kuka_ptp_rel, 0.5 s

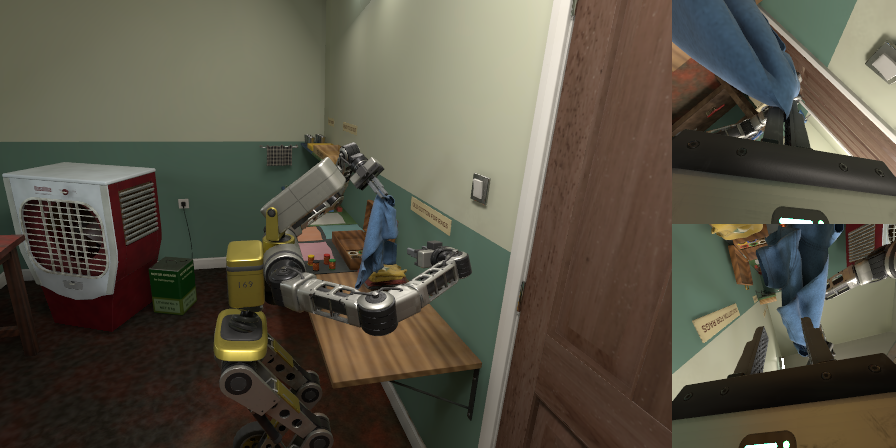R joints 100 54 -88 83 -10 72 104, 465 -127 1103, -15 97 -18, -99 -15 0, 42. L joints 109 36 -47 101 -76 84 -47, 395 44 1246, 41 -72 -57, 63 -23 74, 4. Torso joints 303. Base. Camera -29 -1246 1570, 19 93 -31, 98 -19 3

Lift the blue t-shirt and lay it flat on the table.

R: PTP_REL {A1 -0.06, A2 1.68, A3 0.04, A4 1.85, A5 -0.14, A6 -0.76, A7 0.16}
L: PTP_REL {A1 -3.53, A2 -1.80, A3 2.92, A4 -6.79, A5 6.70, A6 2.21, A7 -14.43}
L: GRIP(0.0)
